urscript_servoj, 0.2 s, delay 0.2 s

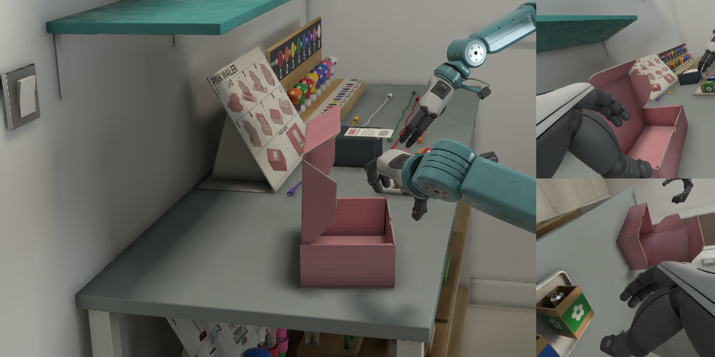R joints 28 92 -44 124 88 -23 -60, 428 -337 128, 53 -13 -84, 24 97 0, 55, tips 15 12 125, 21 81 125, 4 82 126. L joints 13 53 -4 111 104 -56 -25, 442 227 178, 2 -60 -80, -70 56 -44, 63, tips 15 -8 124, 21 -86 126, 4 -86 125. Torso joints 322. Base. Camera 418 1602 653, 16 -94 -30, -99 -16 -3
servoj([0.4803, 1.6085, -0.7634, 2.1707, 1.5388, -0.3964, -1.0455]) # right
rq_move(110) # right
set_thumb([0.015, 0.012, 0.125]) # right
set_index([0.021, 0.081, 0.125]) # right
set_middle([0.004, 0.082, 0.126]) # right
servoj([0.2333, 0.9203, -0.0646, 1.9367, 1.8195, -0.9831, -0.4332]) # left
rq_move(88) # left
set_thumb([0.015, -0.008, 0.124]) # left
set_index([0.021, -0.086, 0.126]) # left
set_middle([0.004, -0.086, 0.125]) # left
set_torso([0.322])
set_base([0.000, 0.000, 0.0000])

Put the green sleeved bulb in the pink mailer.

servoj([0.4244, 1.5082, -0.8113, 2.0892, 1.4600, -0.3473, -1.0879]) # right
set_middle([0.004, 0.083, 0.126]) # right
servoj([0.2319, 0.9209, -0.0633, 1.9374, 1.8202, -0.9829, -0.4338]) # left
rq_move(87) # left
set_middle([0.004, -0.087, 0.125]) # left
set_base([0.000, 0.000, -0.0001])
